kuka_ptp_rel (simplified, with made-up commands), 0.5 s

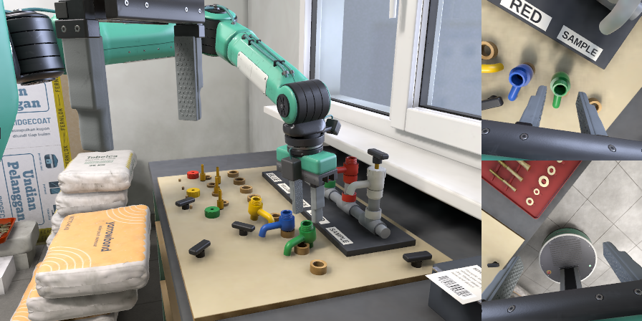R joints 107 23 -89 95 -73 97 -107, 558 -38 344, 0 0 -100, 0 -100 0, 110. L joints 101 61 -119 102 86 -71 101, 572 398 91, 4 7 -100, 86 -51 0, 41. Torso joints 634. Base. Camera 760 -305 403, -40 87 -28, 91 41 -2

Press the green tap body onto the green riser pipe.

R: PTP_REL {A1 -0.01, A2 -0.01, A3 0.00, A4 -0.05, A5 0.00, A6 0.01, A7 -0.03}
L: PTP_REL {A1 -0.90, A2 -0.49, A3 -1.06, A4 1.61, A5 -5.34, A6 1.01, A7 4.42}
